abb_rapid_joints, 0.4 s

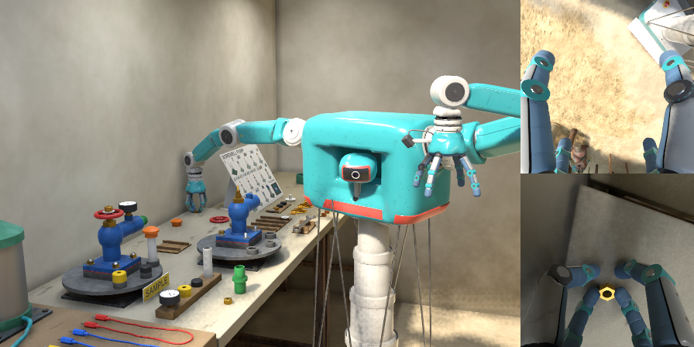R joints 21 91 -120 35 12 58 1, 56 -856 13, -1 -1 -100, 4 100 -1, 26, tips 0 -19 123, 19 0 123, 0 20 123, -20 0 123. L joints 53 104 -25 124 -62 102 -47, 303 404 328, 0 0 -100, 0 -100 0, 126, tips 0 73 123, 73 0 123, 0 -73 123, -73 0 123. Torso joints 451. Base. Camera 1462 1021 605, -68 -71 -19, -72 69 -2
T_ROB_R: MoveAbsJ [21.5,91.4,-120.2,34.7,12.3,57.7,1.2], vmax, fine, tool0;
T_ROB_R: g_MoveTo 25.7;
T_ROB_R: Set_thumb [0.0,-19.2,123.3];
T_ROB_R: Set_index [19.2,0.0,122.7];
T_ROB_R: Set_middle [0.0,19.9,123.5];
T_ROB_R: Set_ring [-20.2,0.0,123.5];
T_ROB_L: MoveAbsJ [52.8,104.1,-25.0,124.0,-62.4,101.7,-46.8], vmax, fine, tool0;
T_ROB_L: g_MoveTo 126.1;
T_ROB_L: Set_thumb [0.0,72.7,123.1];
T_ROB_L: Set_index [72.8,0.0,123.1];
T_ROB_L: Set_middle [0.0,-72.8,123.1];
T_ROB_L: Set_ring [-72.8,0.0,123.1];
Set_torso [451.3];
Set_base [0.0,0.0,0.0];

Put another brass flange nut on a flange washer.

T_ROB_R: MoveAbsJ [23.6,94.0,-120.5,37.3,10.1,57.6,1.6], vmax, fine, tool0;
T_ROB_R: g_MoveTo 25.3;
T_ROB_R: Set_thumb [0.0,-18.7,123.2];
T_ROB_R: Set_index [19.5,0.0,122.8];
T_ROB_R: Set_middle [0.0,19.1,123.2];
T_ROB_R: Set_ring [-19.1,0.0,122.8];
Set_base [0.3,0.0,0.0];
